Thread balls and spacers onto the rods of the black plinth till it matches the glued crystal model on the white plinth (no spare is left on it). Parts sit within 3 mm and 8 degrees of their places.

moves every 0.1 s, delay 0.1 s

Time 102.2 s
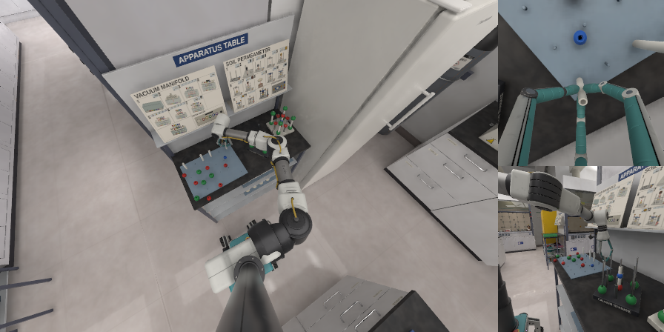C564 R453762419494599510416489554008t500491699i509505699m490506700e531675357

R502469499m516490493
R506464498
R515459499e516480504
R525457500499500499500e523478503
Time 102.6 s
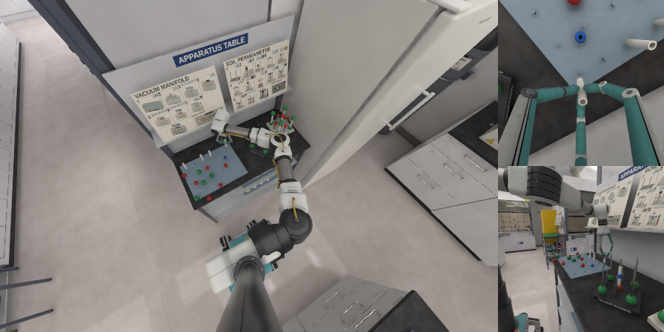C564 R454752419494599511416489553008t500491699i509505699m490506700e533672358

R536456500t500511496i485493494e532477502
R544457500498500499500
R548457501498500499500
R550458501498500499500
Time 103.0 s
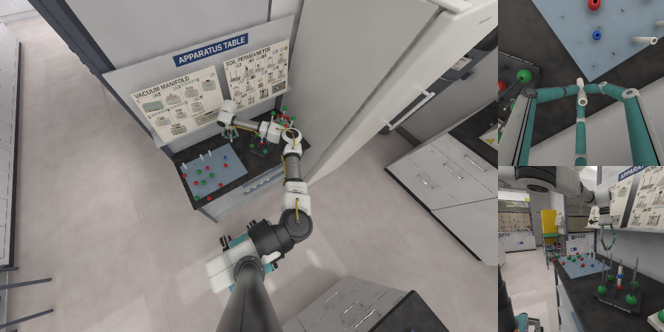C564 R467737420495599510416490554008t500491699i509506699m490505700e544664359

R551461500498500499500
R553464501498500499500
R553469501498500499500
R551475501498500498500e531488491
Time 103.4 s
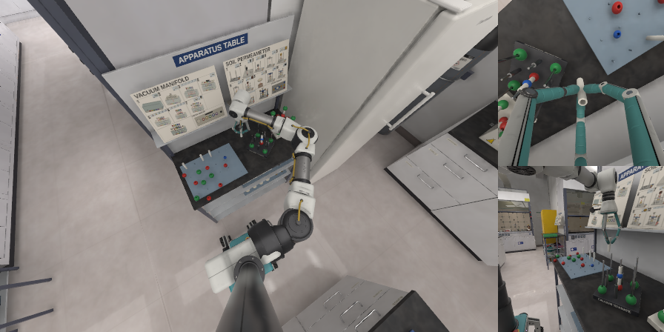C564 R488723421495600507416492554008t500491699i509506699m490505700e562657356

R542483500
R532490499
R518495499499500499500
Ri486492494m517491492
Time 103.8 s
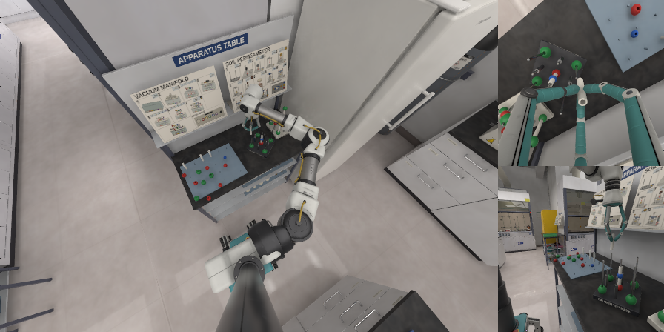C564 R500719421496600506416494554008t500491699i509506699m490505700e568655354

hold
hold
hold
R500504497502500501500
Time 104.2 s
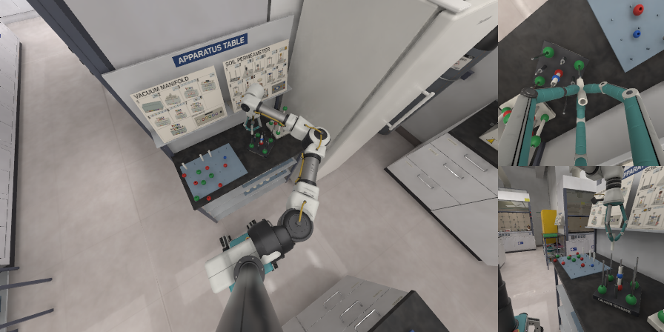C564 R501719421497600506416494554008t500491699i509506699m490506699e569655353

R501509496503500503500
R501512496503500503500
R501511497502500503500
R499512497
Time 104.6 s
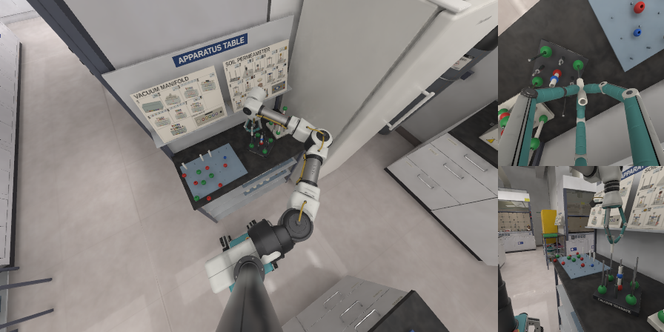C564 R501722421494599508416490554008t500491699i509506699m490506699e572656352

R500514498
R500522498
R500531498
R499540499
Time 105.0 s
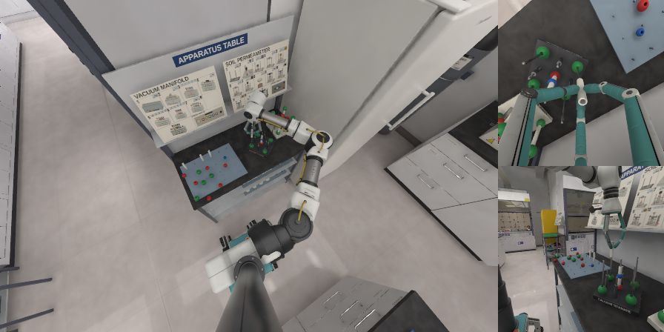C564 R501729421493599509416489554008t500491699i509506699m490506699e574659352

R499544499e499515499
R499544498
R500539498501500500500
R500530498
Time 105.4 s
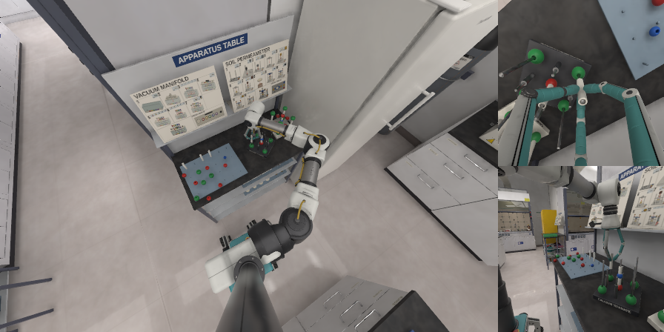C564 R501744421493599509416490554008t500491699i509506699m490506699e573664351

R500520498
R499510498t499510497m518492493
hold
hold
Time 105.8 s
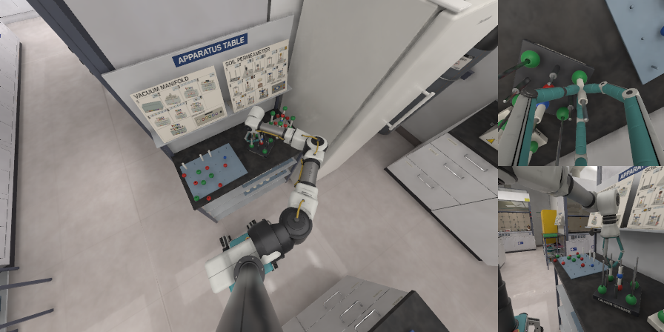C564 R501752421493599509416489554008t500491699i509506699m490506699e573668351

hold
Rt500505498i493496497m509495496
R500498499t500500499i500500501m500499500
Rt500499500i501500500m499500500
R500495499t500498500i501501500m499501500
R499487498t500498500i502501499m499501499
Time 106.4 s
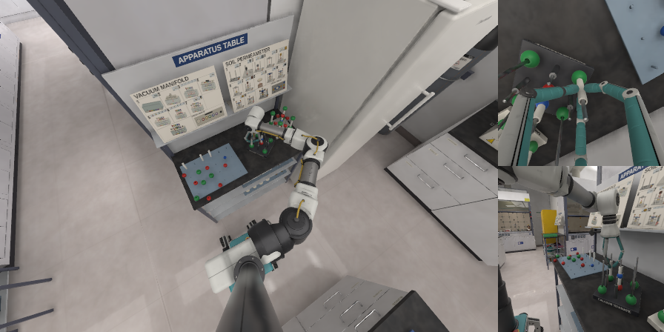C564 R501752421493599509416489554012t500489699i511506699m488507700e573668351

R499475498t500497500m498502500
R499460498t500492500i507504500m494504500
R498450498500501500500t500492501i506503501e502481501
R488451496500503500500m496502500
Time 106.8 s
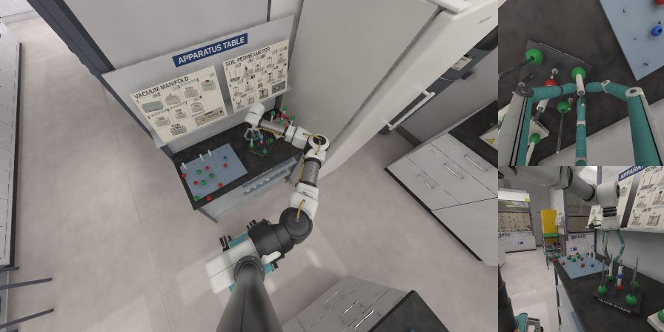C564 R501742421493599509416489554023t500483699i515509699m484509699e573665351

R474461493500505500500
R457481489499506500500t500499500
R444499486499506500500
R438511484500506500500e460506512
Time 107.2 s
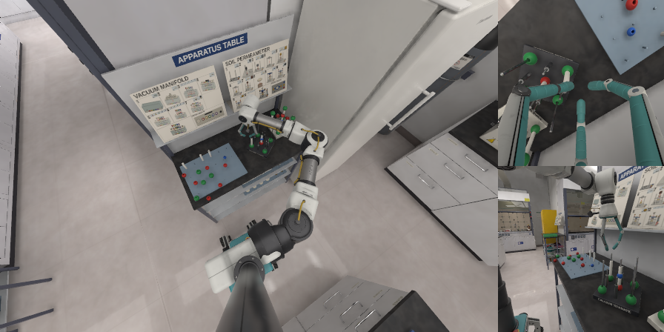C564 R491730419493599509420489558029t500479700i518510700m482511699e569660353

R436514483500506500500e457506511
R436514483500506501500
R436515483500506501500
R435515483500506501500
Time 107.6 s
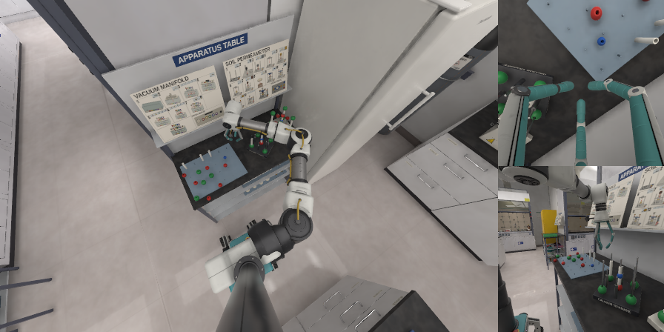C564 R465737412494599509425489565029t500479700i518510700m482511699e549663358

R436515483501506501500
R436514483501505501500e446509501
R437515483501505500500e445508497
R438515484500505500500e442508494
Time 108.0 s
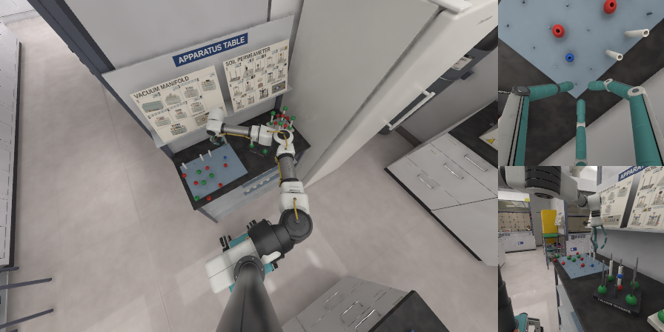C564 R443743407494599510430489570029t500479700i518510700m482511699e530667359

R442515485500505501500e445509492
R454515488
R469514491501502501500
R485510494
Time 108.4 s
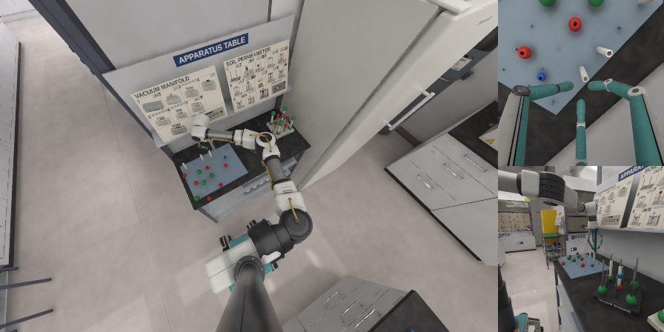C564 R427748403494599510433489573029t500479700i518510700m482511699e516669357

hold
hold
hold
R500506499
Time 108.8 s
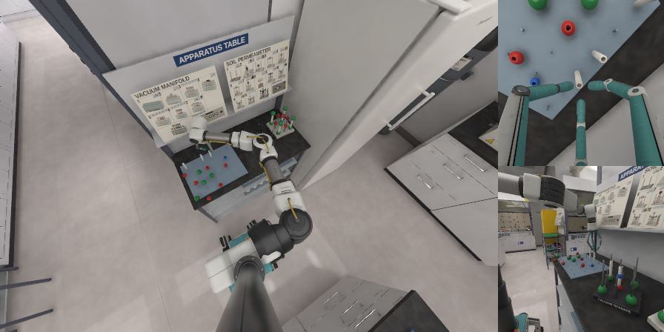C564 R425750402494599510433488574029t500479700i518510700m482511699e513670356

R500515499
R500523499
R500526498
R500525498
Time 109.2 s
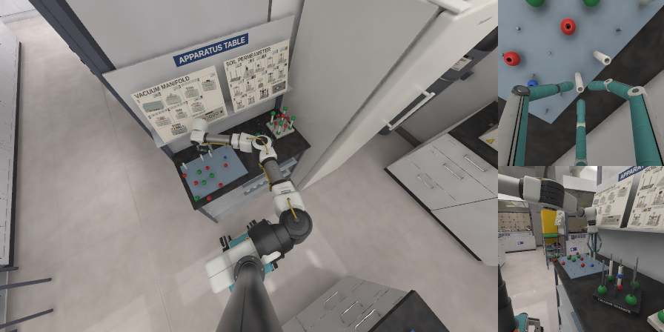C564 R425757403494599510433488574029t500479700i518510700m482511699e512674355

R499521498
R499513498
hold
hold
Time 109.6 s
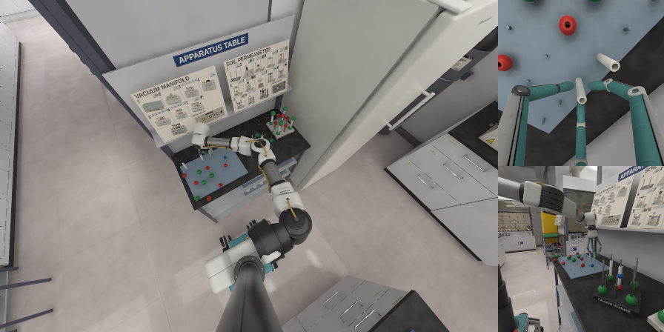C564 R425763402494599510433488574029t500479700i518510700m482511699e511677354

hold
Rt500503500i497498500m502499500
Rt500506500i495497500m504498500
hold
Rt500506500i495497500m504498500
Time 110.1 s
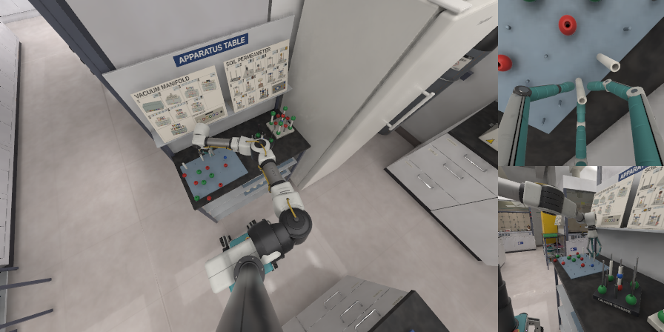C564 R425763402494599510433488574023t500482700i515509700m484510699e511678354

Rt500505500i495497500m504498500
Rt500506500i495497500m504497500
Rt500506500i495497500m504497500
Rt500502499i498499499m501499500
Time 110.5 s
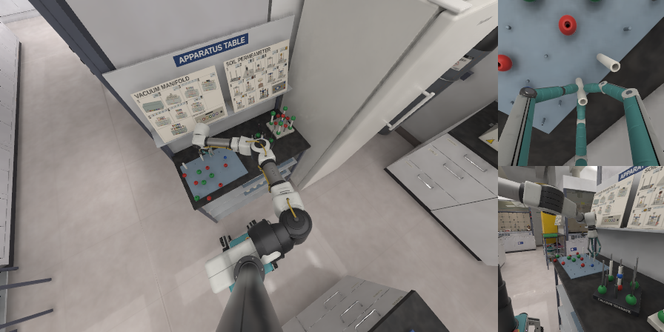C564 R425763402494599510433488574012t500489700i510506700m488507699e511678354

Rt500506497i492495496m507496497
R500499499t500510495i486491493m513493494
R500497499t500513495i483490492m516491493
R500489499
